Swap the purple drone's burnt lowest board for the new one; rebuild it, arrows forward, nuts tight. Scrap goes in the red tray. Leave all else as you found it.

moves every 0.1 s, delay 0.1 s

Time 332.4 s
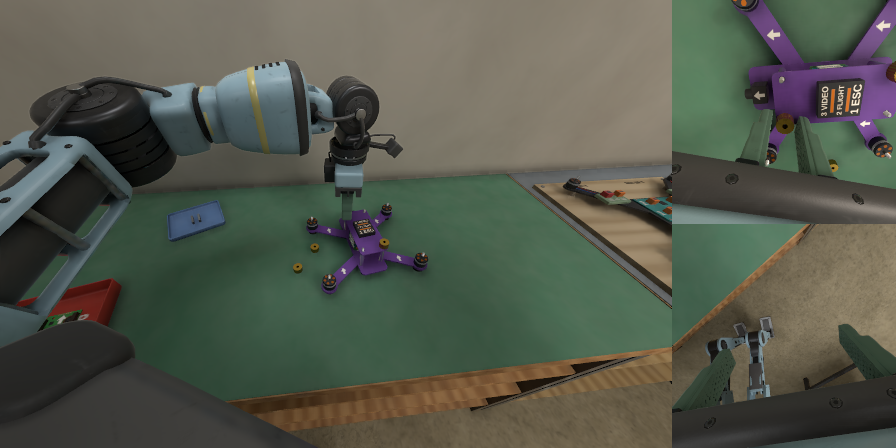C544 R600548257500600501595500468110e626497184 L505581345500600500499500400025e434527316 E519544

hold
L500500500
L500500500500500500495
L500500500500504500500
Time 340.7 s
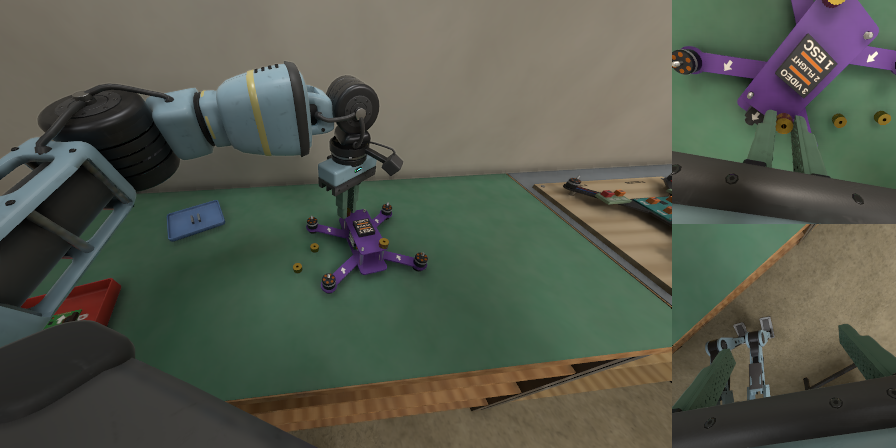C544 R600547257500600501595500468110e626497184 L505581344500600500415500447017e434530316 E519544

L500500501501560499500e499501500
L501500500501560499500
L501500500500559499500
L501500500500559499500
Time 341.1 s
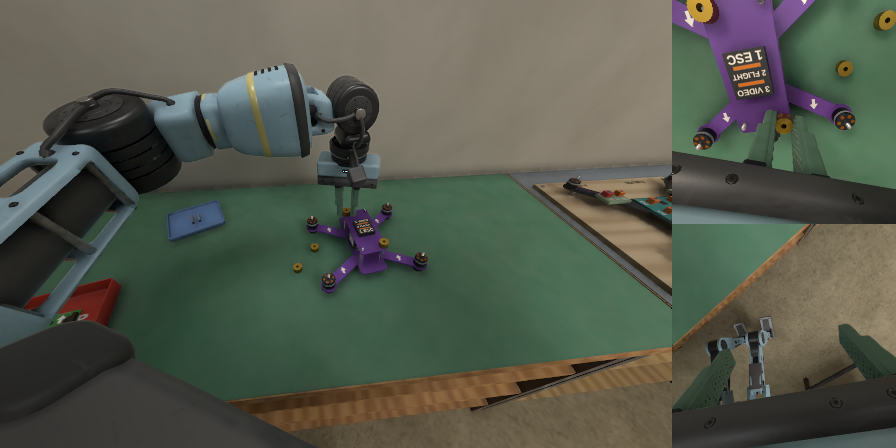C544 R600547257500600501595500468110e626497184 L505581344500600500405500532017e434531317 E519544

L501500500500559499500
L501500500500559499500
L501500500500559499500
L500500500500559499500e498502500
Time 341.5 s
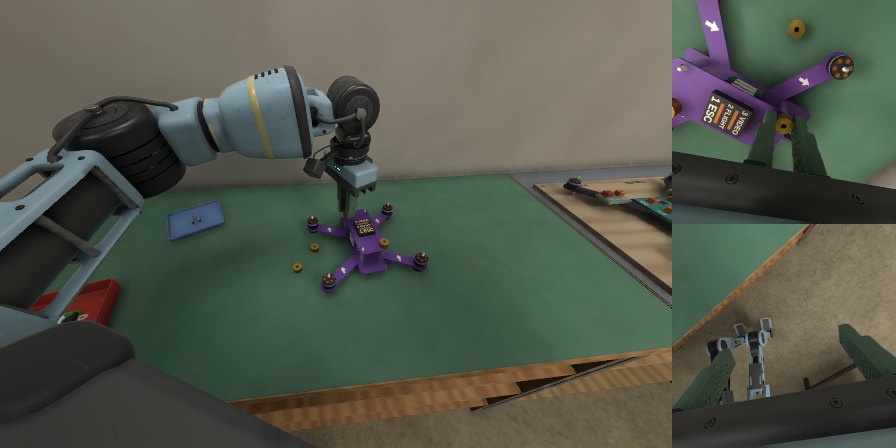C544 R600547257500600501595500468110e626497184 L505581345499600500464500593017e434533317 E519544

L500500500500559499500
L500500500500559499500
L500500499500559499500
L500500499500559499500e499499500
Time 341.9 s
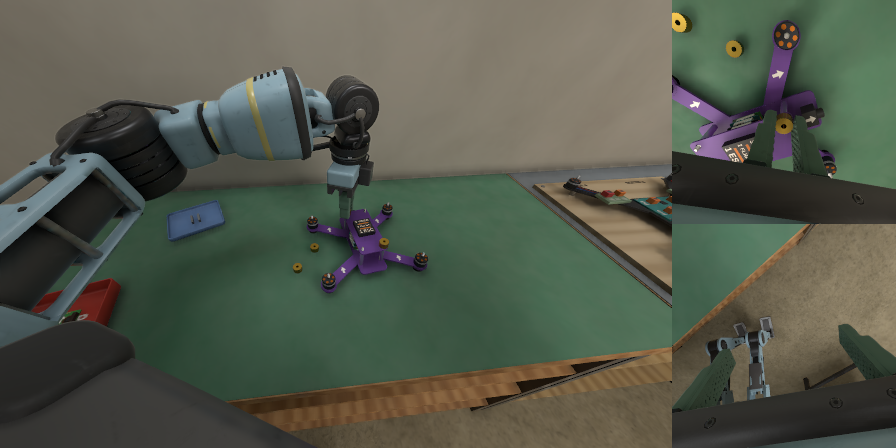C544 R600547257500600501595500468110e626497184 L505581345500600500549500587017e433534317 E519544

L500500499500559500500
L500500500500559500500
L500500500500559500500
L500500500500559499500
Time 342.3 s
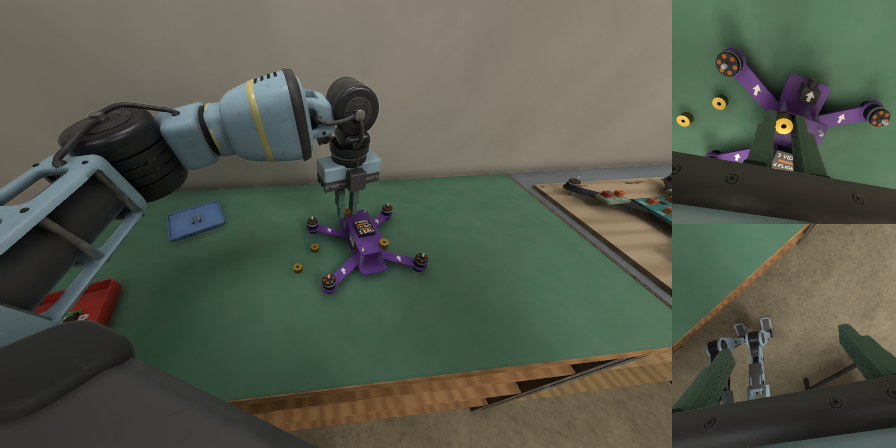C544 R600548257500600501595500468110e626497184 L505581345500600500598500517017e434535317 E519544

L500500500500559499500
L500500500500559500500
L500500500500559500500
L500500500500555499500
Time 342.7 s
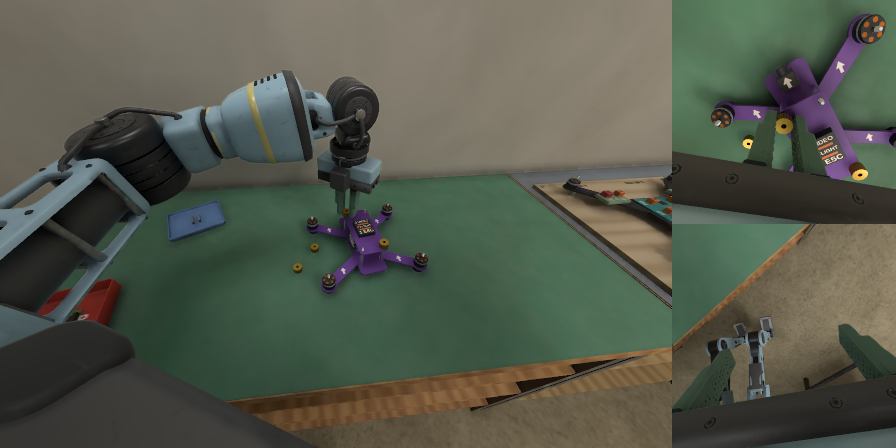C544 R600548257500600501595500468110e626497184 L505581345500600500576500435017e434536317 E519544

L500500500500535499500
hold
hold
L500500500500500500500
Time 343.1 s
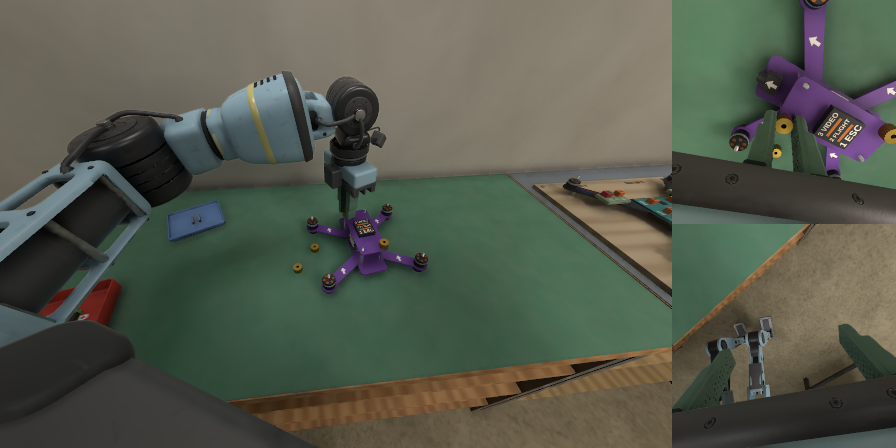C544 R600548257500600501595500468110e626497184 L505581345500600500553500415017e434537317 E519544

L500500500500500500510
L500500500500500500508
hold
hold
L500500500500496500500e500497500
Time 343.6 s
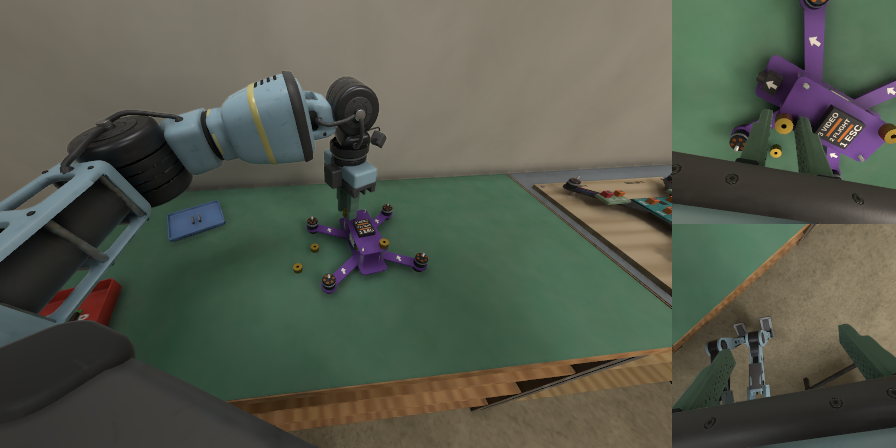C544 R600548257500600501595500468110e626497184 L505581345500600500553500415025e434537317 E519544

L500500500500476500500e500496500
L500500500500454500500
L500499500500443500500
L500500500499441500500
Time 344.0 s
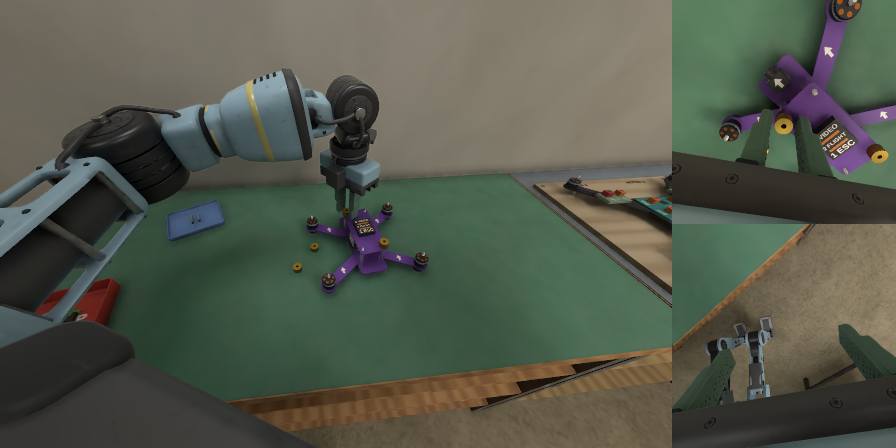C544 R600547257500600501595500468110e626497184 L505581344500600500585500447025e434535317 E519544

L500500500499441500500
L500500500500441501500e499495499
L500500500500441501500
L500500500500441500500
